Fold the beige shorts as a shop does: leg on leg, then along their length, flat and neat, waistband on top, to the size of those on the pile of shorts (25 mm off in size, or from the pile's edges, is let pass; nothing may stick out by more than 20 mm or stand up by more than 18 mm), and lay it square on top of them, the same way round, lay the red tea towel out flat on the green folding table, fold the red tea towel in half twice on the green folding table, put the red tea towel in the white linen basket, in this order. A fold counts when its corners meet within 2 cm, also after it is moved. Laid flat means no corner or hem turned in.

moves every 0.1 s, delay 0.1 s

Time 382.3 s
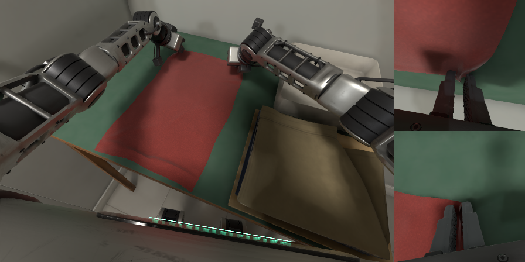C558 R538605391504576565600499494010e573557294 L482606415534574558415499552012e442556315 E509558

R496502501500499500497 L503503498499500500497
R496502500 L503503498
hold
hold
L501503499500500499497
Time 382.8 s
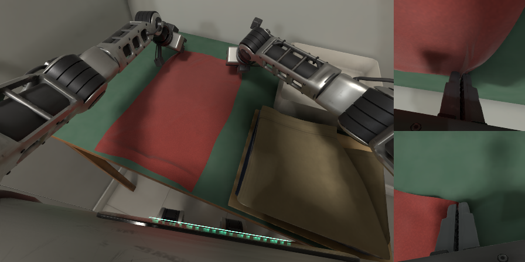C558 R537605391504576565600499494002e572557294 L483606414534574558414499552002e442557314 E509558

hold
hold
R497497499499499501500 L501498498499502500504e501503500
R496492499499497501500 L500492497499503500500
R497486499500496500500 L499485497500504500500
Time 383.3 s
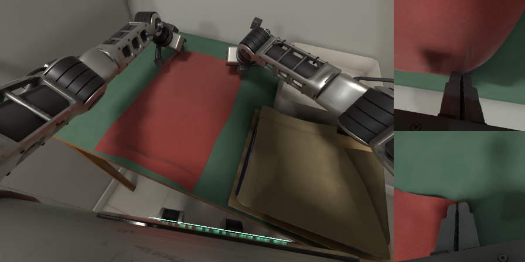C558 R536605390503577564600500495002e572557294 L484605413535574557415500552002e442558314 E509558

R498483498501495500500 L499482497500505500500
R498484498500495500500 L500483497500505500500
R498488499500497500500 L499486498500503500500
R498493499500498500500 L499493499500502500500
R500498500 L500498500
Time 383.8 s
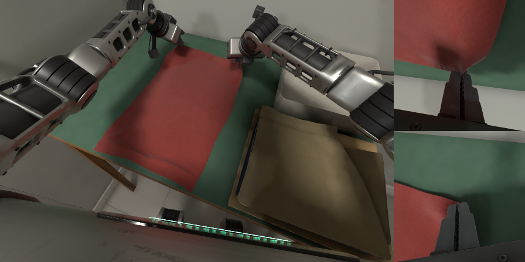C558 R535597390498577564600500502002e576554294 L483597412539574554419500559002e437557314 E509558

hold
hold
hold
R499497498500498500500 L499497498500502500500
R498493496500496500500 L499493496500505500500
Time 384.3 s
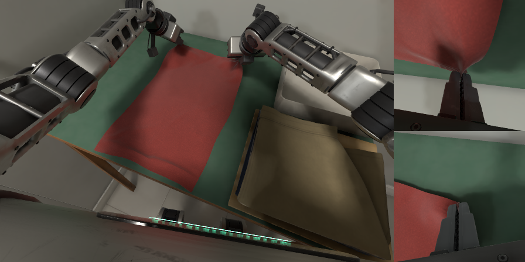C558 R535596390498577564600500504002e576554294 L483596412540574554420500560002e437557314 E509558

R498490495500495500500e509493500 L498491494500506500500
R497490494499494500500 L497490494500507500500
R496489493499493500500 L497489492499509500500
R496489492499492500500 L496488492500509500500
R496487491499492500500 L496487490500510500500
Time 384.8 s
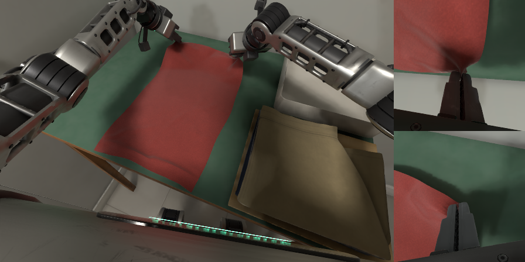C558 R533591386491577563599500515002e580552293 L482591408546574548428500570002e433556314 E509558

R496486490499491500500 L496487489500511500500
R494485489500490500500 L495485488500511500500
R494485488500490500500 L495485487500512500500
R494485486499489499500 L494485486500513500500
R494485485498488499500 L494485485500514500500
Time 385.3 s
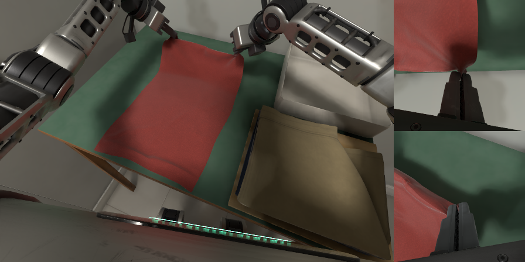C558 R530583380480578560595500532002e586549292 L479583402555574538445499583002e428555313 E509558

R493486484499488500500 L493485483500515500500
R492486483499488500500 L493485482499515499500
R492485481499487500500 L492485481499515499500
R491484480499486500500 L491485479500516500500
R490485478499485499500 L490485477500517500500
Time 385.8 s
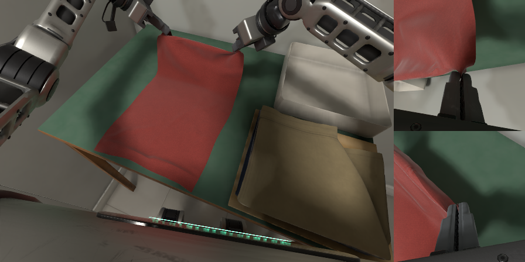C558 R526575371467579552584500553002e591546290 L475575392564574520470500595002e422552313 E509558

R489484476499484499500 L490484475500517499500
R489483474500484500500 L489484474499517499500
R489484472500485500500 L488484472499518499500
R488486471499484499500e507493497 L488485471500518499500
R488486471499484499500e505492499 L488486471500518499500
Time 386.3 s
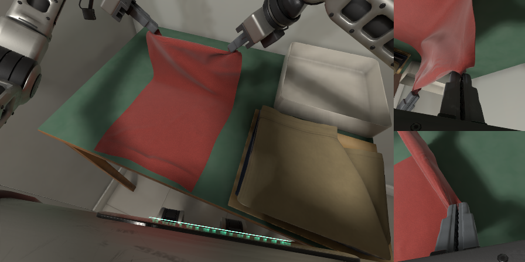C558 R520566357455580540566499576002e595544288 L469566378568573499502500600002e417549312 E509558

R487488470499484500500e503496499 L487489470500519500500
R487490470499483500500e502497499 L487490470500519500500e485491496
R488494470499483499500 L486494470499518500500e481488494
R488498470499483499500 L486497470500518500500e481489493
R487502470499483499500 L487502469501517502500e480491491
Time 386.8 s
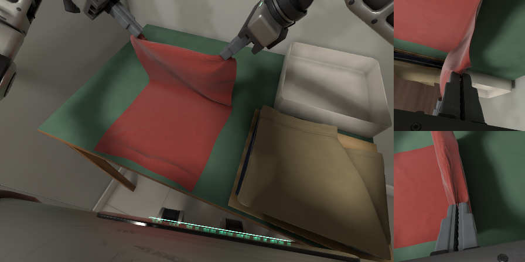C558 R513561340446581523539500592002e597541287 L462561361564572476536500593002e409546310 E509558

R488506469499482498500 L487506469502516503500e479491490
R487509469500482497500 L486510469502516504500e478491487
R487512469500482498500 L486513470502516504500e480490488
R488515469499483498500 L486516471502516504500e481490487
R489516470499483498500 L487517471503515504500e483494487
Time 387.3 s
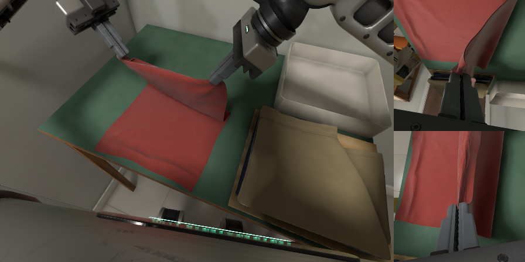C558 R506566324444583504507499600002e596543287 L455565345551577461563499578002e398541304 E509558

R489517472500483498500 L488518472503514504500e486498488
R489517473500484498500 L488518474502514504500e489502489
R490516475500485498500 L488518476502514503500
R491516477500486498500 L489517478503514503500
R492515479500487498500 L490516479504513503500
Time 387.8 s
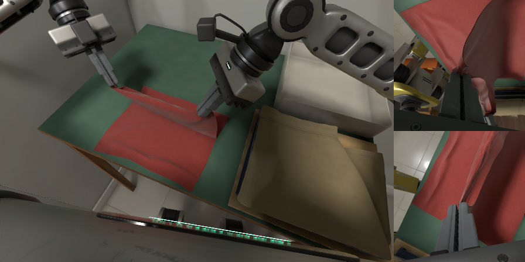C558 R500574309448584488477499597002e592548288 L449574330535581453581499558002e390540297 E509558

R493515481500488498500 L491516481504513503500
R494515482500489499500 L491516483504512503500
R494515483500490499500 L492515484504512502500
R494514485500491499500 L493515485504511502500
R495513486500491498500 L493515487504510502500
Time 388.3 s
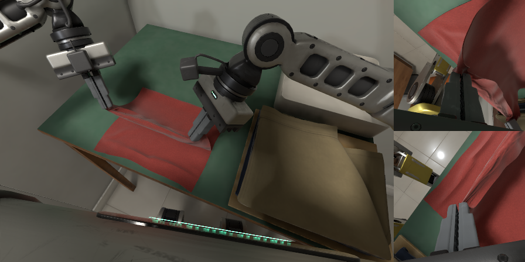C558 R495582299453585478457499590002e588552289 L444582320520586452593499537002e386541292 E509558

R496513487500492498500 L494514489504509502500
R496513489500493499500 L494513490504509502500
R497512490500493499500 L495512491503508502500
R497510492501494499500 L495511492503507502500
R498509493500495499500 L496510493503506501500
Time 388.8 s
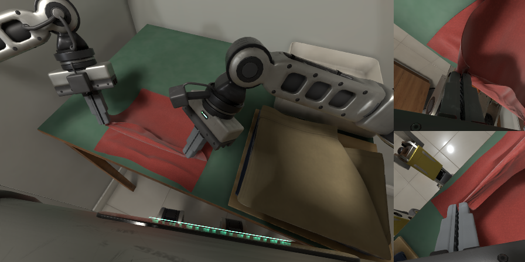C558 R493589293458586472444500583002e585555290 L442588313510589455598499521002e384542289 E509558

R498508494500496499500 L497509494502505501500
R499505496 L498506497
R500502499500499500500
L499501502501500501500
hold
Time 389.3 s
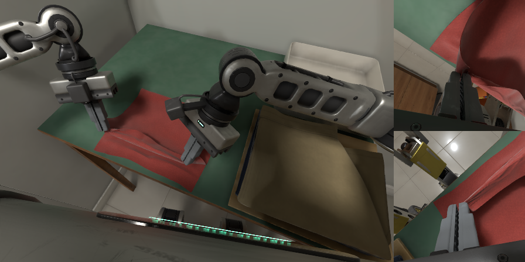C558 R492591290459586470440500580002e583557290 L441591311507589456599499515002e383542287 E509558

hold
L500501501
hold
R501500500500498499500 L500501501501501500500
R501500500500495499500 L500501502501504500500
R501500501501493499500 L499501502502508501500
R501501501501490499500 L499501501503511501500
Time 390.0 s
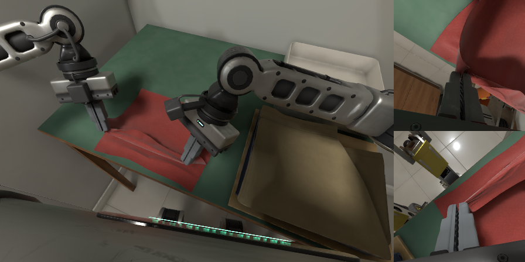C558 R492591290461587468436499577002e582557290 L441591311505590456599499510002e383542288 E509558

R501500500501487498500 L500500501503513500500
R500500500501485498500 L500501501503515500500
R500500501501484499500 L500501501503517500500
R500500501502484499500 L500500501503518500500e504498506
R500500500502484499500 L500500500503517500500e503494506
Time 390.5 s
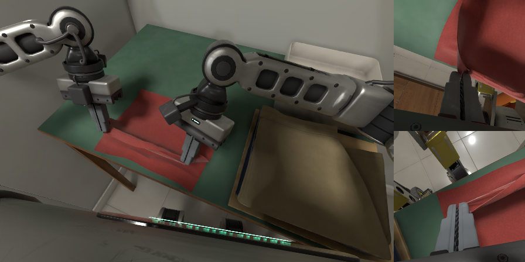C558 R492591290472588461418499557002e577555293 L441591311494592461598499482002e385543290 E509558

R500500500502484499500 L500500500503516500500
R500500500501485499500 L500500500502516499500
R500500500501487499500 L500500500502514499500e501495503
R500500499501489499500 L500500500502512500500
R500500500501491499500 L500500500501509500500e499493502
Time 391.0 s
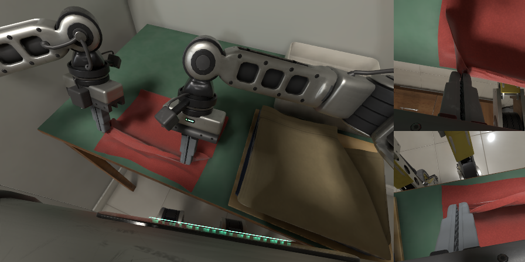C558 R492592290485589458406500533002e570553296 L440591311484594469589500455002e386541292 E509558

R500500500501494499500 L500501500501506500500
L500500500
R500500500500500500500
hold
hold
R499501498 L499501498
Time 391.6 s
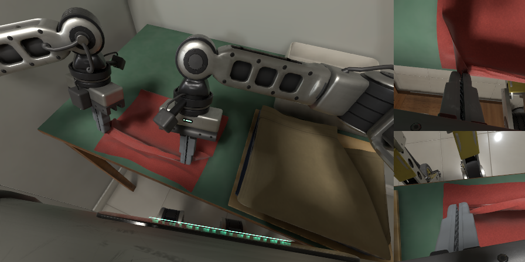C558 R492592290489590458404500526002e568552297 L440592311482594471585500448002e387539293 E509558

R498501496501500500500 L498502496
R497502493503501499500 L498503494501499499500
R497504491504501499500 L497503492
R497505491504501499500 L497504491502499499500
R496506491504502499500 L497506491502498499500
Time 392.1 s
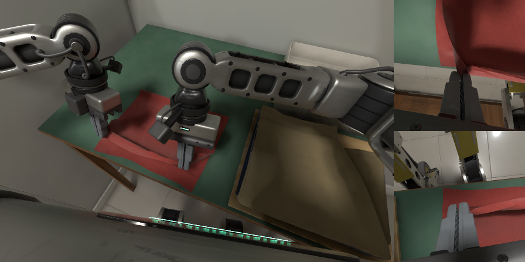C558 R491593287489592462404500527002e568552297 L439593308483595472586500449002e385539291 E509558

R496508493505502499500 L497508492502498499500
R498509495505501499500 L498509494502498498500
R499509496505501498500 L499510496502498498500
R499510497505502498500 L500511497502499499500
R499511498504502499500 L500511498503499499500
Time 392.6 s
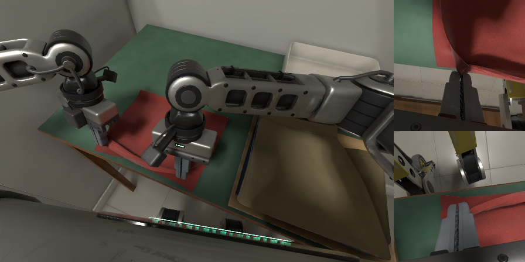C558 R489597284491595471405500530002e566553297 L438598305487596475588500452002e381539286 E509558

R499511498504501499500 L499510499502498499500
R500509499503501499500 L500509499502499499500
R500508500502501499500 L500508500
R500505500502501499500 L500505500501499499500
L500502500
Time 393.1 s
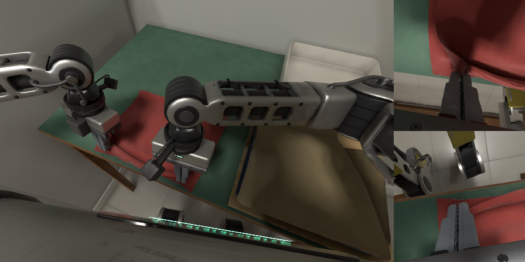C558 R489603283492597477406500533002e566555297 L438603304489597479589500454002e380540284 E509558

R500500500 L500500500500500500500
hold
hold
R500501500501500500500 L500501500501500499500
R500502500503501499500 L500502500503499499500
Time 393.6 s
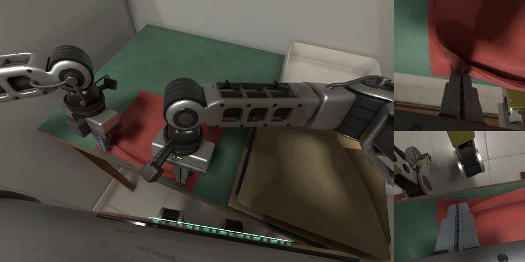C558 R489603283492597477406500533002e565555297 L438603304489597479589500454002e380540284 E509558

R500503499505501498500 L500503500505499498500
R499504499507501498500e495494503 L500504500507498497500
R499504500507502498500 L500504500507498497500
R500503500506502498510 L500503499505499497510
R502502500504501498500 L499502500503499498500
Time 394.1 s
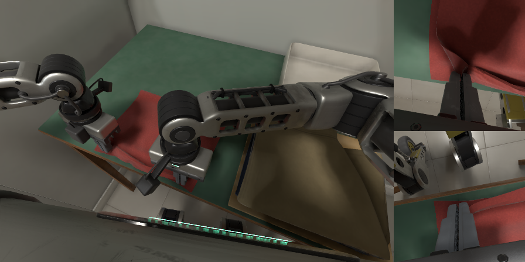C558 R489605283495599488407500536003e563553298 L438605304494599489590501457002e378539280 E509558

R504502499501500499510 L496501502502499499520
R505501498500500500500 L495501503
R505500497500500500510 L495500503500500500510
R505500498 L495500502
R506500498 L495500502
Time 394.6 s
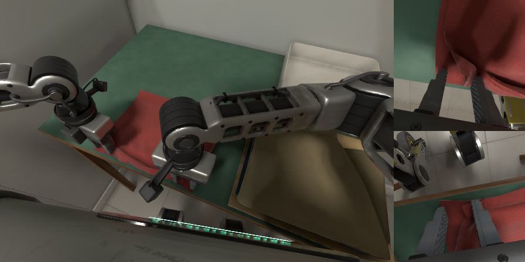C558 R491605282496599490407500536032e564553298 L436605305495599491591500458032e376537277 E509558

L496500502
R502500499
hold
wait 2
R500501500 L500501500
R500502500
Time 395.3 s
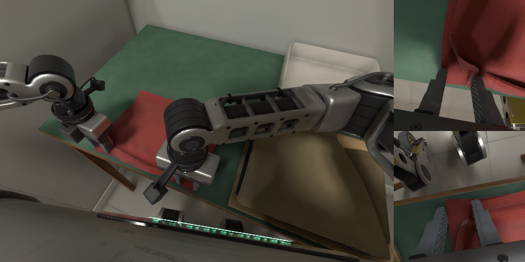C558 R492605281496599490407500536032e566553297 L435605306495599491591500458032e375536276 E509558

R502502499 L498501500
R504501498 L495501501
R506501497 L493501502
R507501496 L492500503
R508501496 L491500504
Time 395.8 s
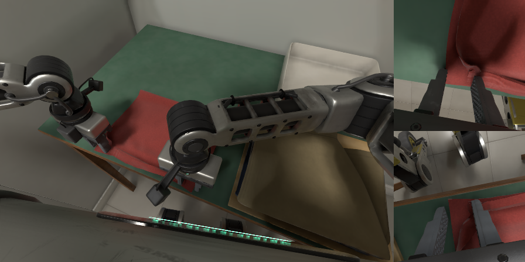C558 R494606281496599490407500536032e567553297 L433606306495599491591500458032e375536275 E509558

R509501496 L491500504
R509500496 L491500503
R508500496 L491500503
R507500496 L491500503
R506500497 L493500503
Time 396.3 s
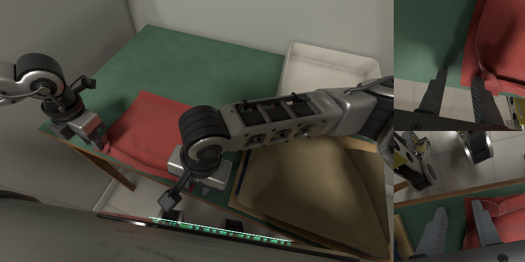C558 R498606278496599490407500536032e572553296 L428606308495599491591500458032e374534272 E509558

R505500497 L495500502
R503500498 L496500501
R502500499
hold
hold
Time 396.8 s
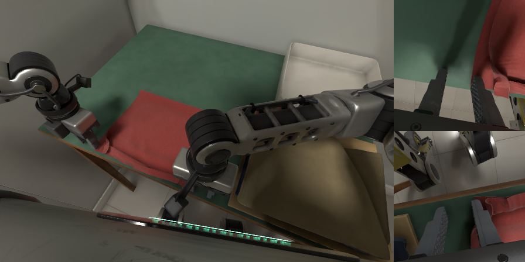C558 R501606277496599490407500536032e574553295 L425606309495599491591500458032e373533271 E509558

hold
R501497500501501500500 L500496500501500500500
R502493499502501499503 L500492500502499499504
R502491499502502499500 L500490500503498498500
R501490499502502499504 L501491499503497498508
R500489500502502499500 L504491497
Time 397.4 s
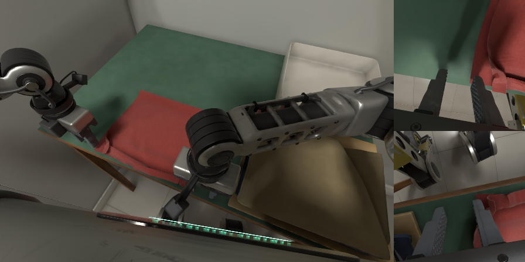C558 R501603277497600492407500538035e574552296 L425603309497600494591500459032e372531269 E509558

R497489501502501499508 L509492495501500500512
R493490503 L514495494
R490491504500500500504 L518497492500500500505
R488494505 L518501492
R488498505500500500503 L516505493
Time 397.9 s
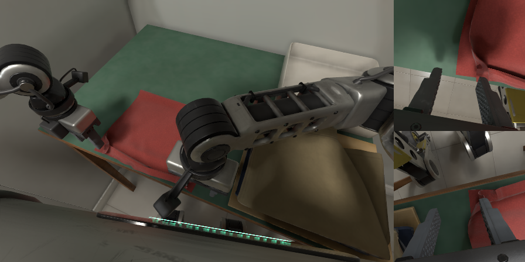C558 R499598278498600495408500539051e570549298 L431600306498600496592500460045e373531270 E509558

R489500505 L512508495
R490500504 L507509497
R491500504 L503511499
R492500504 L501511500
hold
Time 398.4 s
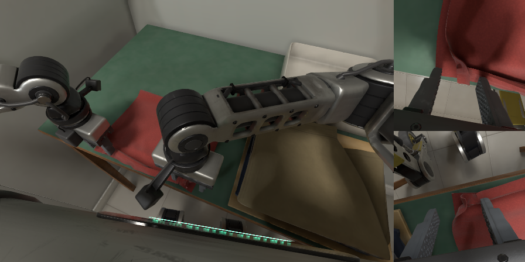C558 R493597280498600495408500540054e564549299 L437604304498600496592500460045e374535274 E509558

R499500500500500500503 L499502500
hold
L500500500
hold
hold
R497507500500500500497
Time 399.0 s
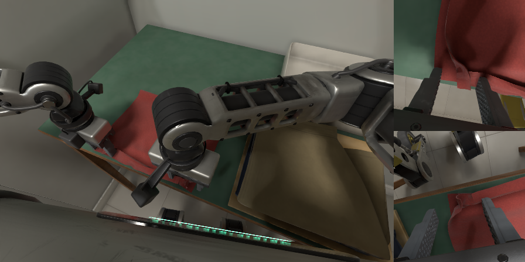C558 R492597281498600495408500540057e563549299 L436606304498600495592500461045e375536274 E509558

R495514500500500500494
R495515500500500500496
R497514501500500500495
R498511501 L498500501
R499508500 L496500502
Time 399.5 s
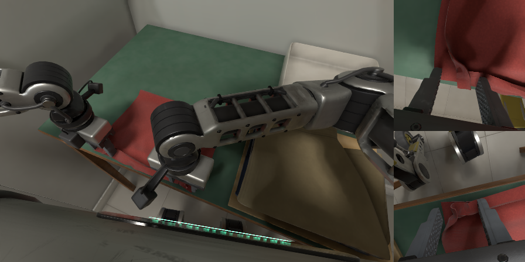C558 R490604281498600495408501539046e562552298 L436605304498600495592500460045e375536274 E509558

R503504499 L495500502
R506502498 L495499502
R508500497 L495497502
R508500496 L495496502
R508500496 L494496503
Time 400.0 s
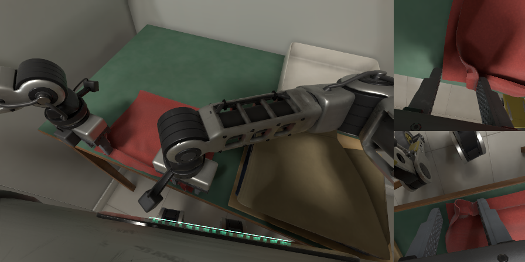C558 R492606280498600495408500539046e564553298 L434605305498600495592500460045e374534273 E509558

R508499497 L492497503
R508498497 L492499503
R507497497 L493501503
R507499497 L493503503
R506502497 L493505503
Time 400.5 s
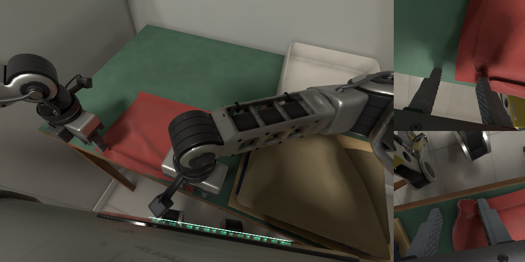C558 R496605278498600495408500539046e567552297 L430604307498600495592500460045e373532270 E509558

R506504497 L493505503
R506504498 L493504502
R506503498 L494503502
R505502498 L495503502
R503502498500500500500 L497502502
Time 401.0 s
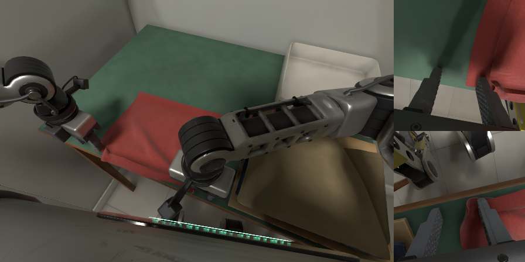C558 R500606277498600495408500539046e571553296 L426606308498600495592500460045e372532269 E509558

R502503499 L498501501
hold
L500501500
hold
hold
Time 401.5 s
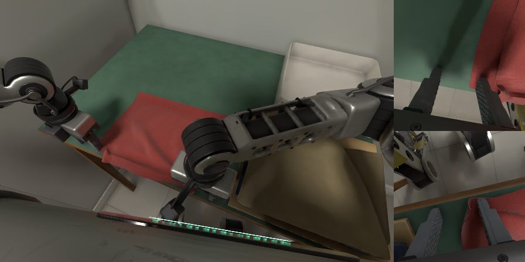C558 R500606277497600496408499539047e572553296 L426607308498600495592500460045e372532269 E509558

hold
L500495500500500500497
L501491500500499500494
R502502499 L501489499501499500500
L502488499502499499494
L503489499
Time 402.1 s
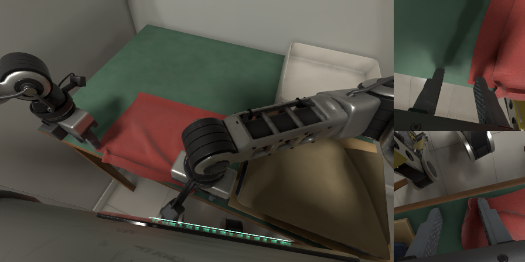C558 R500606277497600496408499539047e572553296 L426604308498600496592500461039e372531268 E509558

L505492497501498500494
L510493495501497500500
L514494493502497499494
L516496492502497499500
L517498491501498499494
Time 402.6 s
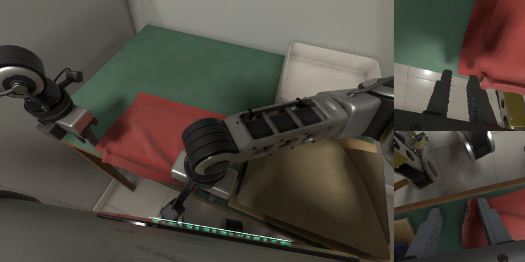C558 R500606277497600496408499539047e572553296 L430599306499600499594500465021e372530267 E509558

L517501492
L517504492500499500495
L513507494
L507509497500500500497
L502510499
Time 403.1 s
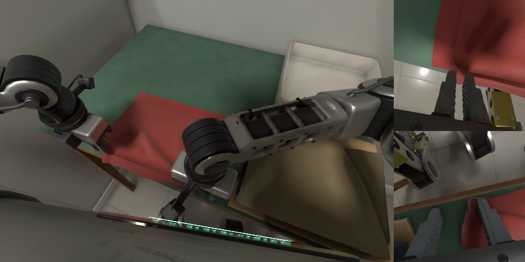C558 R500606277497600496408499539047e572553296 L439600302500600500595500467010e374534272 E509558

L500511500500500500497
L499511500
L499510500
L499506501
hold
